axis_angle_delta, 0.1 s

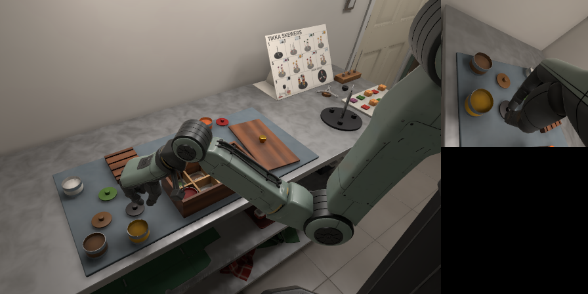R 585 69 108, 7 -13 -99, 97 25 3, 0, tips 19 44 149, 22 68 150, 8 53 90, -13 48 80. Base. Camera 255 468 704, 24 -73 -64, -93 -35 5

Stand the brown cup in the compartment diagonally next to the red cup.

position: 2.8 4.5 -0.7; rotation: -0.33 -0.45 0.83 1.8; thumb: 0.0 0.0 0.0; index: 0.0 0.1 0.0; middle: 0.0 0.0 0.0; ring: 0.0 0.0 0.0
base: 0.0 0.0 0.0
